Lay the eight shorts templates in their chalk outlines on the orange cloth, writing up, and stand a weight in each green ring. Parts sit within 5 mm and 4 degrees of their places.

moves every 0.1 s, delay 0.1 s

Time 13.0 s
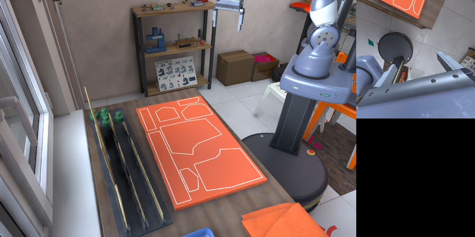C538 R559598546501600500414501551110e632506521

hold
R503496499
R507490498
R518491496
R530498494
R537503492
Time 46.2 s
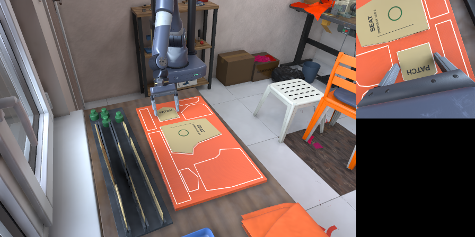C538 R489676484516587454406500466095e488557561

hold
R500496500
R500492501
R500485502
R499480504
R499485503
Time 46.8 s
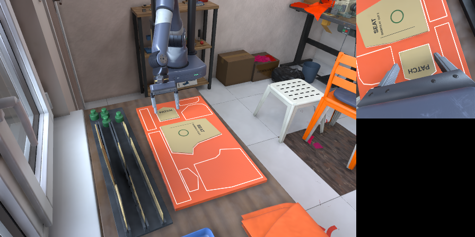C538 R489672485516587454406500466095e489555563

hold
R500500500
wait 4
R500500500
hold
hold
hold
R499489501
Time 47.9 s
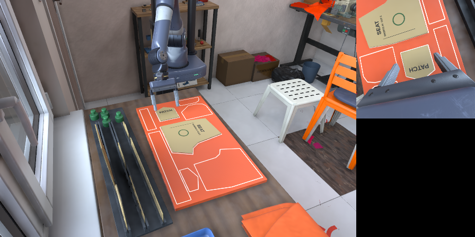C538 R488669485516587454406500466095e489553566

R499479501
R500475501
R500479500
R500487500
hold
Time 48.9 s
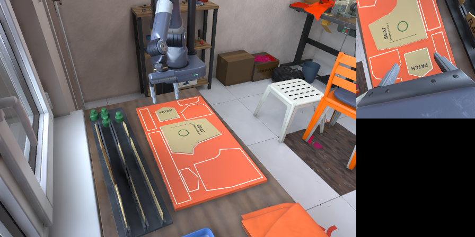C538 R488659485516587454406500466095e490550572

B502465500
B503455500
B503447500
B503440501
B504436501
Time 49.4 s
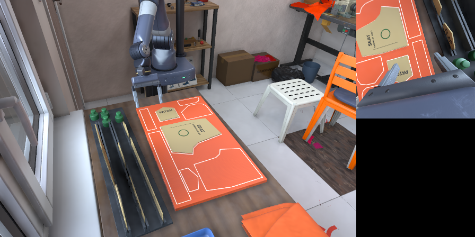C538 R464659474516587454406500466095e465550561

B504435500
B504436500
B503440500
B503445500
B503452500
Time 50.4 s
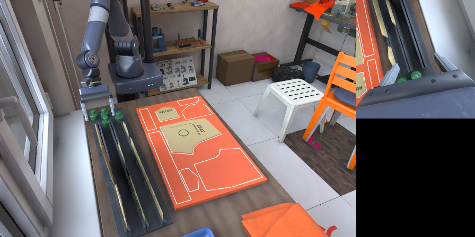C538 R422659454517587454406500466095e424550542

hold
hold
R500491495498500499460
R501482487495499498460
R502475475493499497460
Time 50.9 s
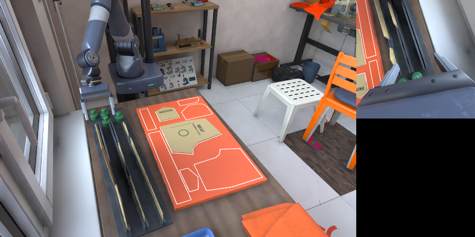C538 R422657453517586452406500466090e424549542

R503471462491499496460
R505468454489498495467
R506466449488498495500
R507465448487498495500
R510464448485498495500
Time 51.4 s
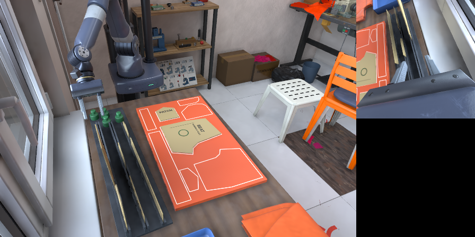C538 R425641430526574438407501463045e423552538

R513462451483499494500
R517462454482499493500
R522481468486499495500
R524503480491499497500
R519515487
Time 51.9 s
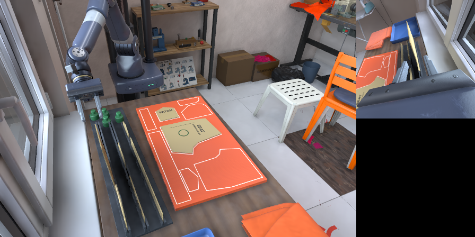C538 R434626407534552422408500460043e424557529

R511517490498500499500
R504510495
R501503499
hold
hold
hold
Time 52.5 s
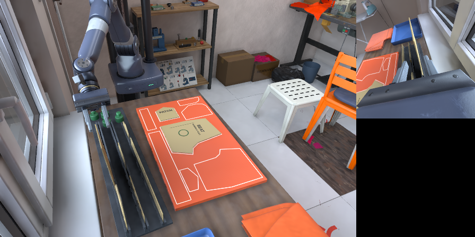C538 R439632403535550420408500460043e426561524

hold
R500499502
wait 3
R504506490
R509513479501501501500
R511518474
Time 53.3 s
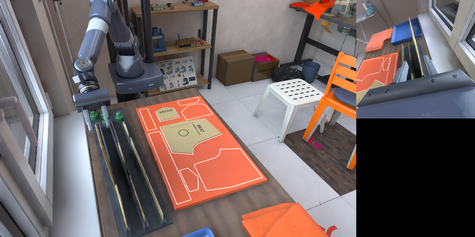C538 R439633402535550420408500460043e426563523

R511516474
R509513479
R506508485
R503503493
hold
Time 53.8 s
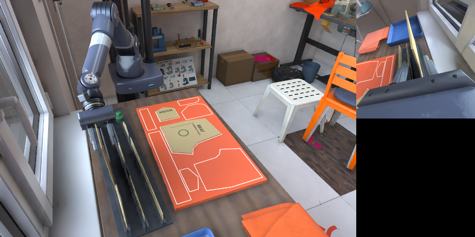C538 R445641390533551421408500461043e428573512

hold
R499499501500500500460
R499499501500500500460
R500499501500500500461
hold
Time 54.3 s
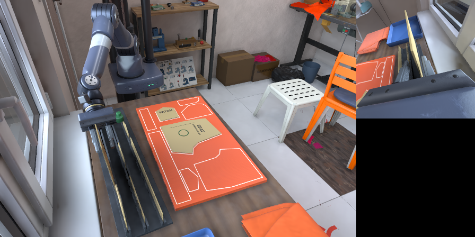C538 R445642389533551421408500461025e429574512

hold
hold
hold
hold
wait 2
R499494501
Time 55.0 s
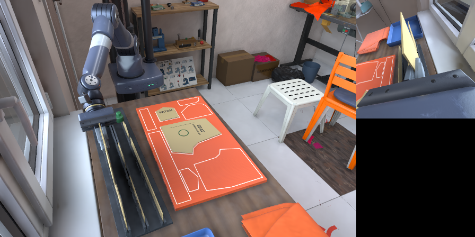C538 R445642389534551421408500461002e429574512

R499487501
R499479501
R501475503500501498500
R507477510503502492500
R515482519507504484500
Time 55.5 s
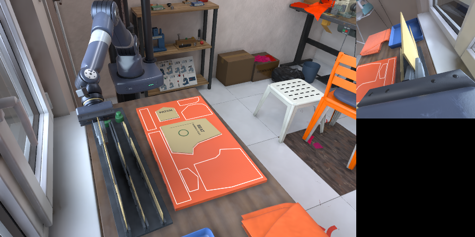C538 R445633390534551421408503462002e429570515

R526490528510506479500
R535497534512506477500
R543503534513506477500
R547506530513506478500
R552510526514507478500
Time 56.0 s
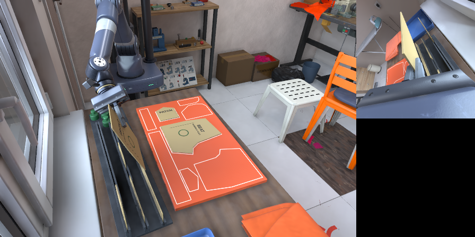C538 R460631404545552427412541475002e433562523

R555512521515507477500
R556513514516506478500
R558514509516506479500
R559515503516506481500
R559516498516506481500
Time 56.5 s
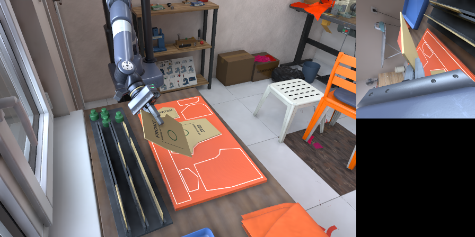C538 R493639414557551436437578506002e446565521

R557517493516505482500
R555517489515505483500
R553518484515505484500
R551518481515505485500
R546519480515505486500
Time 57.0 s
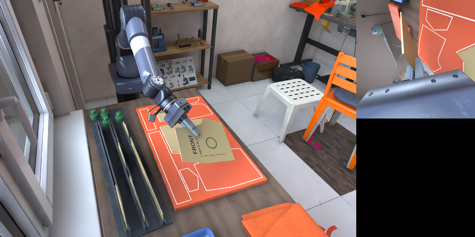C538 R521648410566551445463586534002e457579513

R538519480513505488500
R525517485508503492500
R514513491504501495500
R505506495
hold
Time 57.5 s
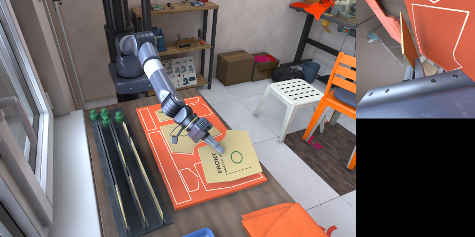C538 R540658401572549450480582553002e466601504

hold
R498498501500501500500
hold
hold
hold
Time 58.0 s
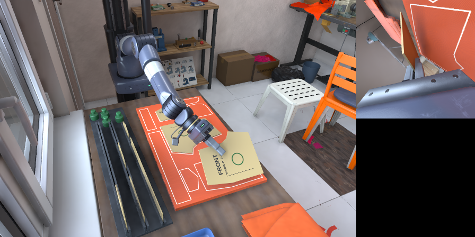C538 R540659401571549450481582554002e466602504

hold
R499498500
R498498499
hold
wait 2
R500505501500499500500
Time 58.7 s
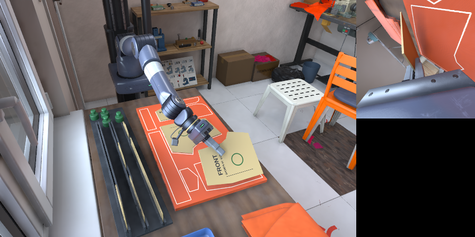C538 R539659400571549450481582554002e466603504

R500512502
R500512501
R500507501500500500523
hold
hold
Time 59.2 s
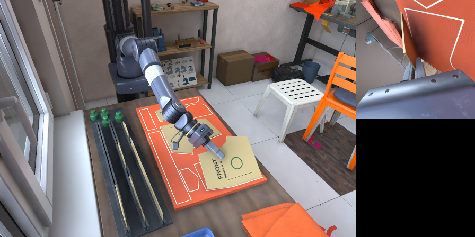C538 R540663401572550451480582554016e466606503

R499499501
hold
hold
R499499501
R498502505
R496507509
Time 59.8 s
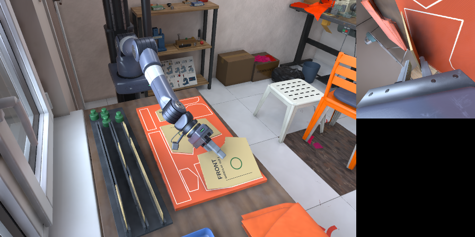C538 R540664401572550451480582554026e466605503

R495512513
R494515515
R495513513
R495511512
R490504526
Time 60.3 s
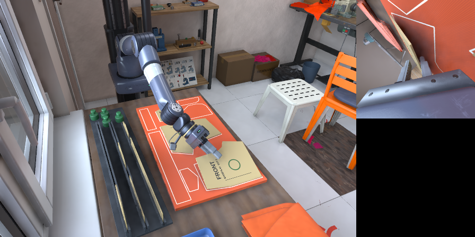C538 R537670407572549451480582554026e466601504

R485497539
R487487531
R491484515
R495488504
R498495501
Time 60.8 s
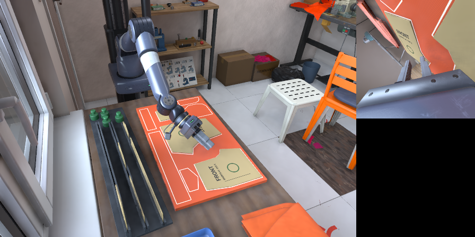C538 R532667419572549450481582554025e463586510

hold
hold
R495493502497496503508
R487487503493491507500
R474482502489486512500
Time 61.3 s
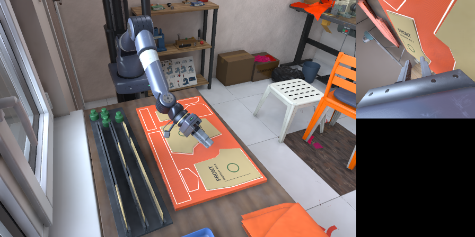C538 R531666420572550452478582552026e463585511

R462481501487482516500
R450482500486479519500
R442485499486477522500
R437487497487477524500
R436490496488479525500
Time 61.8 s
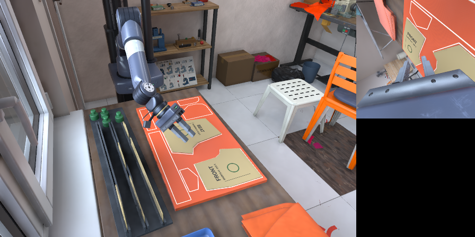C538 R509657420570561463440578517033e450577512

R433493496490480527500
R433495495492481528500
R432497493494482530500
R432501493496484531500
R438505494499487529500
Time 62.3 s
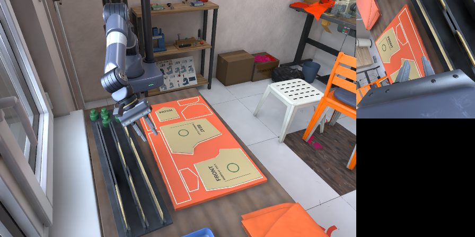C538 R473653416545585472411539477033e439574512

R447509494500489527500
R464512494500493520500
R480513496500496512500
R493509498500498506500
R499503500
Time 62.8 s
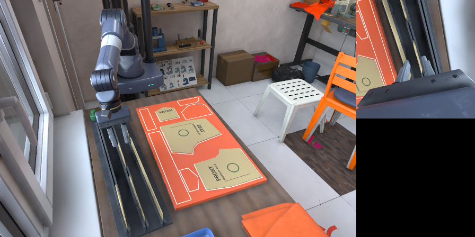C538 R449658413512596476408501460033e437579508

hold
hold
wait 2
R501500501
hold
hold
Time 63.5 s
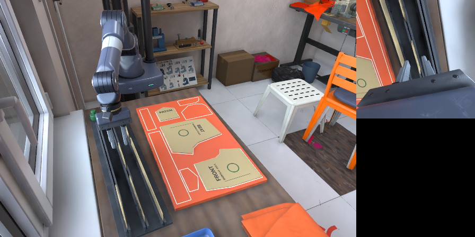C538 R449659412510597476408500460033e437580508

hold
R500508499501501500500
R500518497
R501522496
R501517497
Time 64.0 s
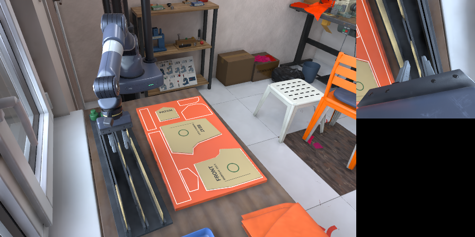C538 R449665411510597477408500461033e438582506

R501509499
hold
R500499500
R500499500500500500466
hold
hold
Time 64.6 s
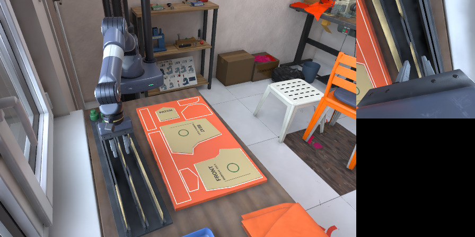C538 R450668411510597477408500461031e438585504

hold
hold
hold
hold
hold
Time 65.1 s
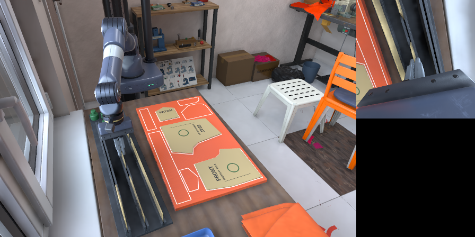C538 R450668410510597477408500461002e438585504

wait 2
R500494501
R500488501
R500480501
R501475503
R508476513
R517480526501498499500
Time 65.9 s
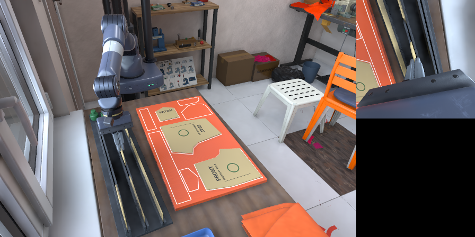C538 R450660411510597477408500461002e438580508

R528486540506491499500
R535491550511484498500
R538497555514480498500
R538499556515478497500
R537501556515478496500
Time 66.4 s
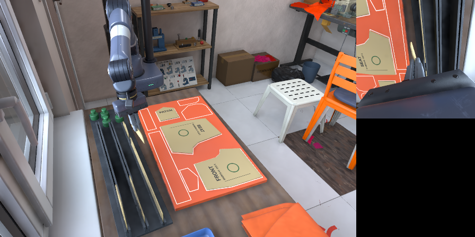C538 R465655432515599492418508444002e443570516

R538502557515477495500
R537503556515477495500
R537504557515476495500
R536505556516476494500
R536506556516477493500
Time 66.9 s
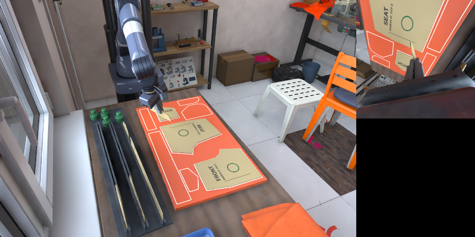C538 R487656465518594530453534419002e453567522

R536507556516477493500
R535507555516477492500
R534509555518476491500
R533511553518477491500
R530513549518479491500
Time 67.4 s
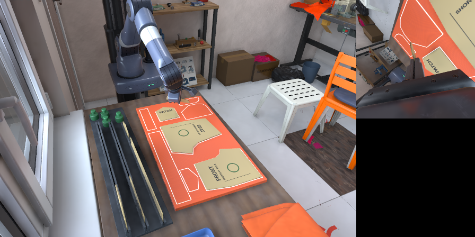C538 R504660492511580560491561421002e463571522

R526514543516481491500
R518515530512487493500
R510514517507493496500
R503508507503497498500
hold
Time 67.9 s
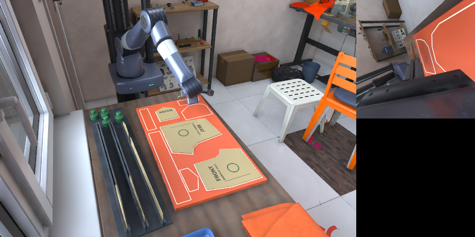C538 R516668512499561579521578441002e477582521

hold
hold
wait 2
R498499500
hold
hold
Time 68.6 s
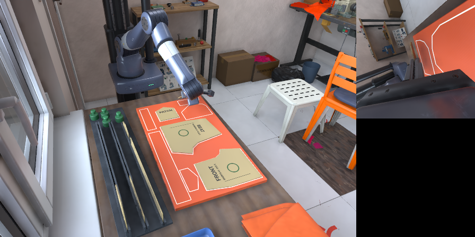C538 R515668512499561579521578441002e476582521

hold
R499506501
R498511501
R498511501
R499506501499499500515
R499503501
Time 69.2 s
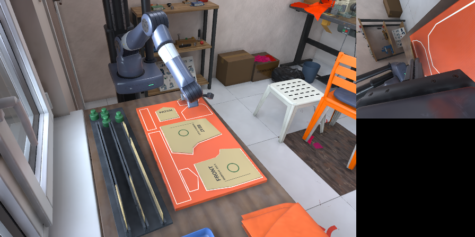C538 R515672512499561579521578441002e477584520

hold
R499499500
R500498498
R504498486
R508496475
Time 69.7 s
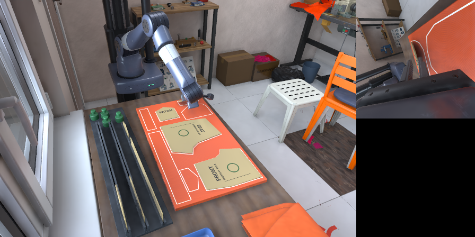C538 R516673511498561579522577440017e478586519

R506489478
R501482489
R499486497
hold
hold
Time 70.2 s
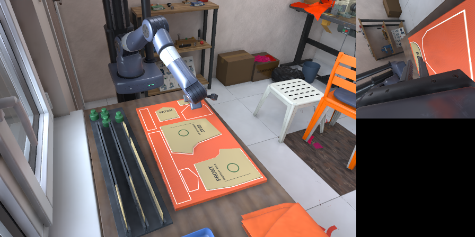C538 R518667503498561579522577440017e477588517

hold
hold
R497494494496504501517
R495489485492509503500
R488485471487515504500
R482486459483520506500
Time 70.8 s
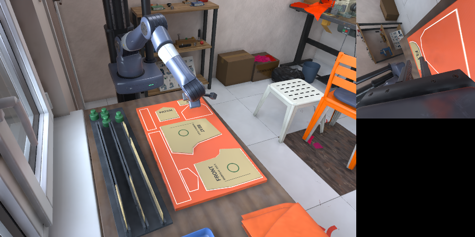C538 R517665500502566575516574435028e475585517

R476487448481522506500
R474489443482522506500
R472491442482523505500
R471492442482523504500
R470493440483523503500
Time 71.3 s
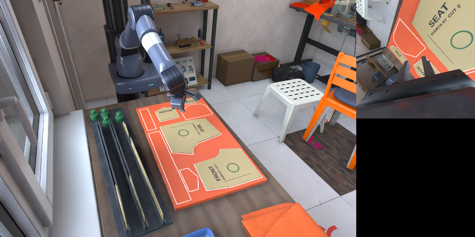C538 R506659472519587546479549415034e462576517

R470494439484522503500
R470495440484522502500
R470496440483523501500
R470497440483522500500
R470498438483522500500
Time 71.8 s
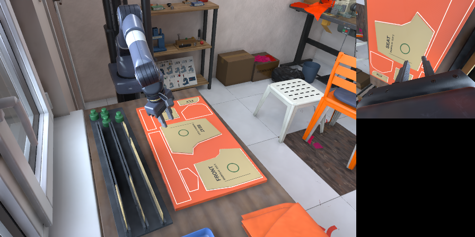C538 R488656436526596503438520424034e450577512

R470500438483523499500
R471502440483523498500
R472505443483521498500
R477508451485518497500
R485510464488514498500
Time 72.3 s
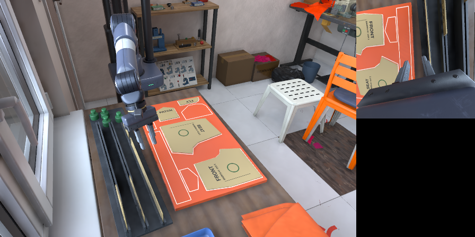C538 R473658404523591465413503451034e445586505

R492511478493508499500
R498507490496503499500
hold
hold
hold
